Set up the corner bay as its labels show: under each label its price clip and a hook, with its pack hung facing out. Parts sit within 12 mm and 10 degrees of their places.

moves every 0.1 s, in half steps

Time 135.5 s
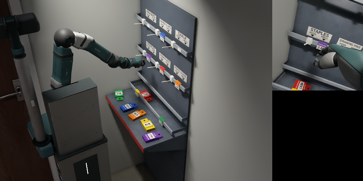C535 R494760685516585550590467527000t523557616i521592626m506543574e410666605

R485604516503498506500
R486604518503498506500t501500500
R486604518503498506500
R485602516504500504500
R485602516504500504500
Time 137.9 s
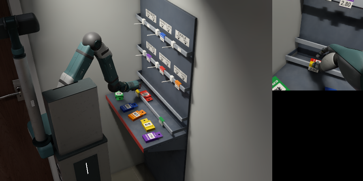C535 R488803693508584554592473527006t519544623i521586626m506543574e437685633

hold
R503516503
R505534503
R505542503
R503534500
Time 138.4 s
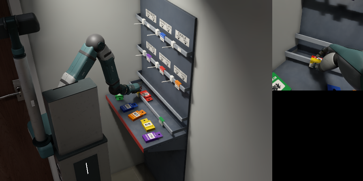C535 R489810693508584554592473527007t518543623i521586626m506543574e441690636

R500520500
hold
hold
hold
Rt502511495i500493500
hold
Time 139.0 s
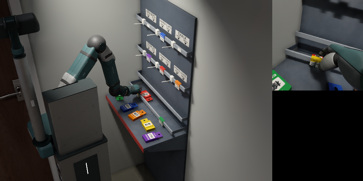C535 R489811693508584554592473527000t519549621i521582626m506543574e442692638

Rt502510496i500493500
Rt501507496i500494500
Rt501507496i500493499
Rt501508495
Rt501510493
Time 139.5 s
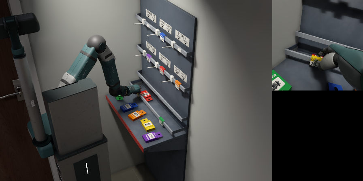C535 R489811693508584554592473527000t521555618i521579626m506543574e442692638

Rt502511493
Rt502511493
Rt502509495
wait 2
R500478500
R501454499
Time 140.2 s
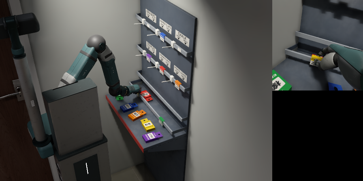C535 R489810693508584554592473527000t521557617i522580625m506543574e441691637

R501434499
R503424497
R506410495501502499500
R507396493
R507388493
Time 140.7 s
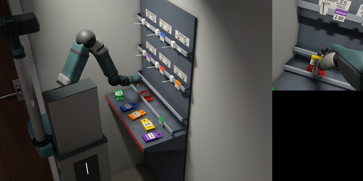C535 R490789692510583555592472526000t522558616i522581625m506543574e429677624

R506388492500502500500
R506390492501502499500
R507388493
R509388495500502497500
R509388492
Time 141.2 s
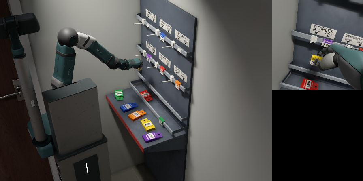C535 R492759690512583555593471524000t522558616i522581625m506543574e411667607

R509390492500502500500
R509388492500502500500
R507388493501502499500
R507388493501502499500
R507390493501502499500
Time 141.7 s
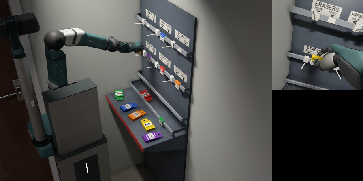C535 R494730688513582555593470522000t522558616i522581625m506543574e399665596

R507390493501502499500
R509390492501502499500
R509388492
R509388492500502497500
R506390497
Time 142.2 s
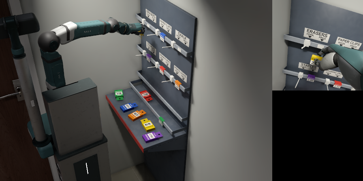C535 R496700686515582555593469520000t522558616i522581625m506543574e394665592

R495400515500496500500
R484418536500492500500
R478452547500490500500
R476484548499490501500
R483498532
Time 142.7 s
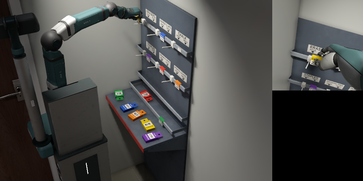C535 R492683694512582555592469526000t522558616i522581625m506543574e397665595

R492502515500498500500
R497500503
R499500501501500499500
hold
R500500500500500500500
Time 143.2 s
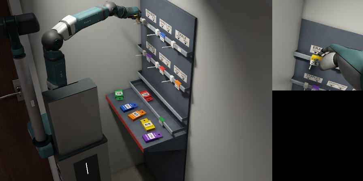C535 R491683696511582556591469527000t522558616i522581625m506543574e398665595

hold
hold
B495500500
B486500500
B474500500
B464500501
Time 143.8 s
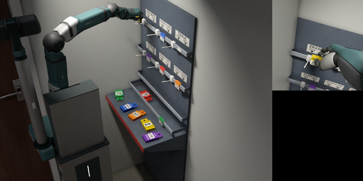C535 R495683690511582556591469527000t522558616i522581625m506543574e400665590

B455500501
B448500501
B441500500
B436500501
B431500501
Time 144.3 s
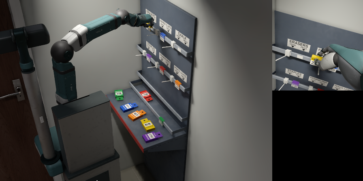C535 R510683664511582556591469528000t522558616i522581625m506543574e415665566

B430500501
B430500501
B431500501
B434500501
B438500501
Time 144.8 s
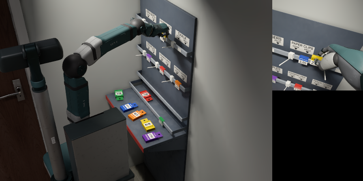C535 R528683633511582556591469528000t522558616i522581625m506543574e433665535

B444500501
B453500500
B462500500
B471500500
B481500500
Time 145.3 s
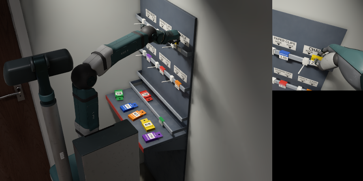C535 R538683615510582556591469528000t522558616i522581625m506543574e445665514

B491500500
hold
hold
hold
hold
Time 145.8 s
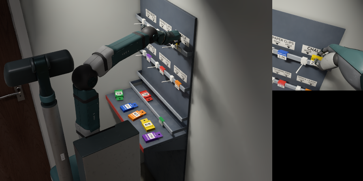C535 R539683614510582556591469528000t522558616i522581625m506543574e446665513

hold
hold
R513508494500500492500
R523516490502500485500
R524516494502502487500
R518510502
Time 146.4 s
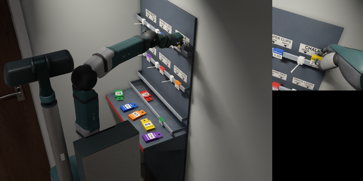C535 R543686613517581557589462528000t522558616i522581625m506543574e446665512

R512506505
R508504503
R503510500
R500518500
R500524500
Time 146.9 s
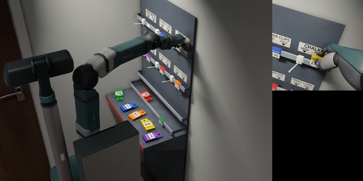C535 R544688613517581557588462527000t522558616i522581625m506543574e447665513

R500524500
R500522500
R500518500
R500510500
hold
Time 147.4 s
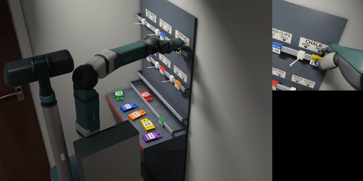C535 R544693613517580557588462527000t522558616i522581625m506543574e446665513

R500502500500500500500
hold
Rt498499500i500507500
Rt497498502
Ri499507500
Ri500507499
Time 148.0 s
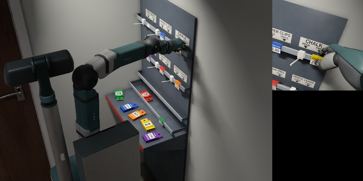C535 R544693613517580557588462527000t520556618i521589625m506543574e446665513

Rt500499501i500504500
Rt500500499
Rt500501498
Rt501503497
Rt501504496
Rt501506495
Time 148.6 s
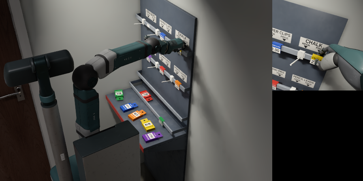C535 R544693613517580557588462527000t520558615i521592625m506543574e446665513

Rt501506496
Rt501505498
Rt501505499
Rt502507496
R497498500t501503498
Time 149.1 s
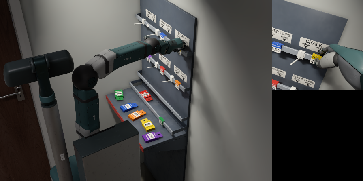C535 R544693613517580557588462527000t522560615i521592625m506543574e446665513

R493496498t500497501
R495488497
R495478497t499495502
R485472489499498501500t500496501
R471478480496498501500t500498501
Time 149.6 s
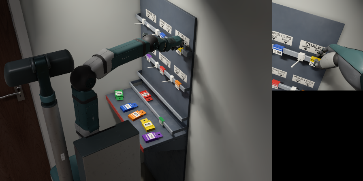C535 R541689611516581556588463528000t521555616i521592625m506543574e444665511

R454506466496496501500t500499500
R447542459493496501500
R463576468493498501500t500501500
R488598484494500503500t500503498
R502610493t500504499
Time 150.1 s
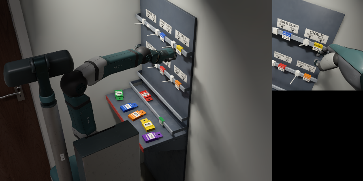C535 R533705604515584553588465531000t521557615i521592625m506543574e437666504

R505610493497502503500t500502500
R503610492t500500501
R505610493496502501500
R505610493t500500499
R503608492496502501500
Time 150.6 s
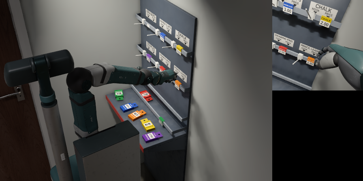C535 R534734602514585551589467531000t521558615i521592625m506543574e441665508

R503608492
R503610492497502503500
R505610490
R505608490497502500500t500499500
R503610492496500501500
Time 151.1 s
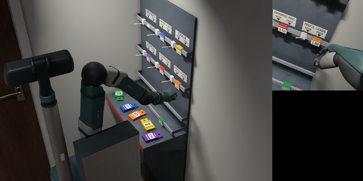C535 R534763600514586548590468531000t521558615i521592625m506543574e454666520

R503610492
R503610492499502501500
R503608492499502501500
R505608493
R505604493496500501500
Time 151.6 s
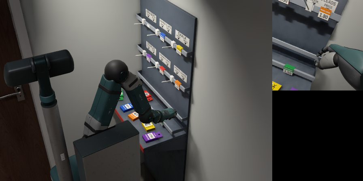C535 R535792598513588546590470530000t521557615i521592625m506543574e474674537

R503588492
R502566493499502501500
R502534496
R501510499500500500500
R499500499
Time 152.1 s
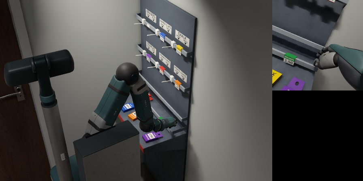C535 R536803597513588545591471530000t521557615i521592625m506543574e485682545

hold
R500500500 B501500500
B510500500
B525500500
B540500500
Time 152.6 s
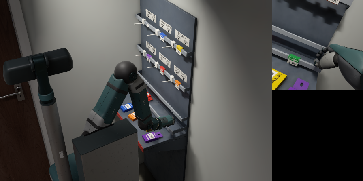C535 R532803602513588545591471530000t521557615i521592625m506543574e483682549

B548500500
B547500500
B536500500
B519500500
hold
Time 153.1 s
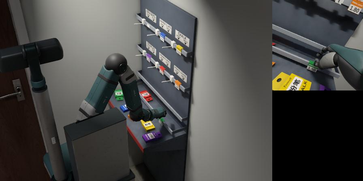C535 R523803618513588545591471531000t521557615i521592625m506543574e472682566

hold
hold
hold
hold
hold
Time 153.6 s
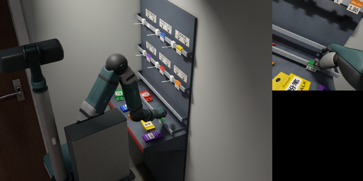C535 R523803617513588545591471530000t521557615i521592625m506543574e473682566

Rt499496501i500495500
hold
Rt499495501i500495500
Rt499496501i500497500
Rt500497502
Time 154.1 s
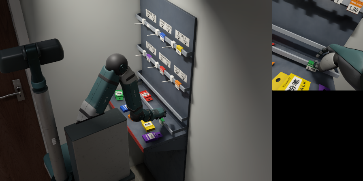C535 R523803617513588545591471530000t520551616i521586625m506543574e473682566

Rt499497503
Rt499497503
Rt499497503
Rt500497503
Rt500496503
Rt500496502
Rt499497501
R500502500
R503516503
R505532506
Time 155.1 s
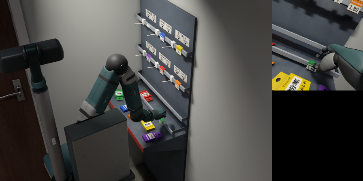C535 R523804618513588545591471531007t518543623i521586625m506543574e474683567

R505540506
R503534503
R499520499
hold
hold
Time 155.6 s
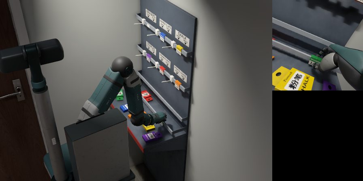C535 R524811618513588545591471531007t518543623i521586625m506543574e478688571

hold
Rt502512495i500493500
hold
Rt502511495i500494500
Rt501506497i500494500
Rt501507496i500494500
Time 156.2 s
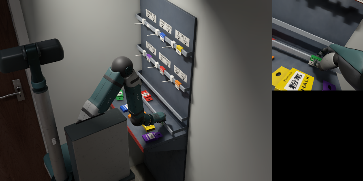C535 R524811618513588545591471531000t520554618i521580626m506543574e478688571

Rt502509495
R500500500t502511493
Rt502511492
Rt502511493
Rt502509494
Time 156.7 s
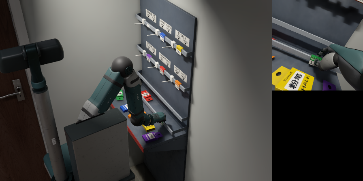C535 R524811618513588545591471531000t521557616i522581626m506543574e478688571

hold
hold
R501476501
R501452501
R494432505
R488424511500496500500
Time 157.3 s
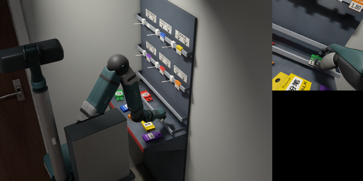C535 R524803619513588545591471531000t522558615i522582626m506543574e473682566

R481408517500494500500
R476398521500492500500
R472390523500492500500
R472390525500492500500
R473390527501492501500
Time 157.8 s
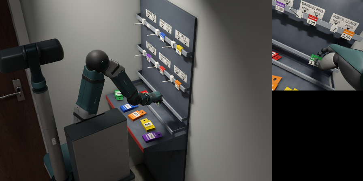C535 R518777624510588546588471536000t522558615i522582626m506543574e451669550

R473390527501492501500
R473390524500492500500
R475390526500492500500
R479390527501492499500
R484390527501494499500
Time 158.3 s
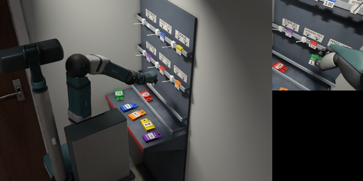C535 R511748630507588547586470542000t522558615i522582626m506543574e435665535

R490390528501494499500
R494388529
R501388528503496500500
R509388525504498499500
R516388515504502496500
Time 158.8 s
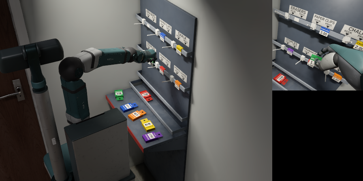C535 R511718637506587549584469545000t522558615i522582626m506543574e430665529

R525390504504504496500
R535394491504508496500
R544398480506510497500
R550404469506514497500
R550410463506514495500
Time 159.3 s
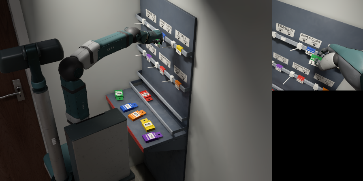C535 R521690634512585552586465537000t522558615i522582626m506543574e430665530

R543426467504512496500
R533444473503508497500
R521470484503506497500
hold
hold
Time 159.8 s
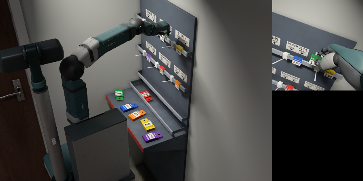C535 R528678629518583554587462530000t522558615i522582626m506543574e431665531

hold
hold
hold
B507500500
B518500500
B532500500
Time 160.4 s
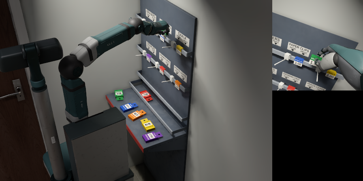C535 R526678632518582554587462530000t522558615i522582626m506543574e429665533

B544500500
B554500500
B560500499
B564500499
B565500499
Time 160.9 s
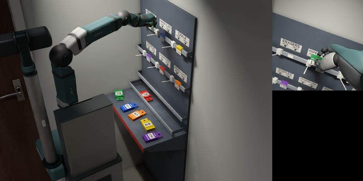C535 R510678658518583554587462530000t522558615i522582626m506543574e415665557

B563500500
B558500500
B550500500
B540500500
B528500500
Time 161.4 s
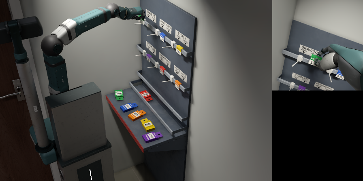C535 R497678681518583553587462530000t522558615i522582626m506543574e400665582

B515500500
hold
hold
hold
hold
